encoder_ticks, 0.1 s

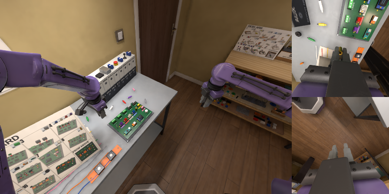R joints 110 63 67 95 -50 -101 -43, 524 -354 1046, 0 0 -100, 97 24 0, 23. L joints 145 1 5 106 6 -46 -20, 493 223 1015, 0 0 -100, -63 -77 0, 13. Torso joints 828. Base. Camera 130 -4 1543, 68 -3 -74, -5 -100 0
3299,2767,2808,3130,1475,894,1563,23,3696,2063,2101,3252,2114,1524,1826,13,828,0,0,2048

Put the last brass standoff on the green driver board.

3299,2766,2808,3130,1475,894,1563,23,3666,2001,2150,3274,2117,1590,1856,0,828,0,0,2048
